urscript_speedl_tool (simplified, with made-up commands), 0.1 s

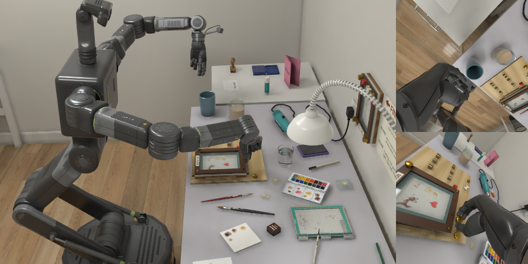R 128 1041 1477, 0 100 -1, 22 1 97, 12, tips 16 32 124, 24 60 125, 6 58 125, -9 40 60, -21 40 55. L -39 915 2010, -11 47 -88, -6 -88 -46, 23, tips 15 -27 124, 24 -66 125, 6 -66 125, -10 -40 66, -21 -39 59. Base. Camera 1117, -3 53 85, 100 5 0

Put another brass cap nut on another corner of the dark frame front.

right: speedl(in_tool([0.181, -0.003, -0.014, 0.02, 0.01, -2.02]), a=5)
right: rq_move(255)
right: set_thumb([0.000, 0.000, 0.000])
right: set_index([0.000, 0.000, 0.000])
right: set_middle([0.000, 0.000, 0.000])
right: set_ring([0.001, -0.001, -0.017])
right: set_little([0.000, 0.000, 0.000])
left: speedl(in_tool([0.000, 0.000, 0.000, 0.00, 0.00, 0.00]), a=5)
left: rq_move(193)
left: set_thumb([0.000, 0.000, 0.000])
left: set_index([0.000, 0.000, 0.000])
left: set_middle([0.000, 0.000, 0.000])
left: set_ring([0.000, 0.000, 0.000])
left: set_little([0.000, 0.000, 0.000])
set_base([0.000, 0.000, 0.00])
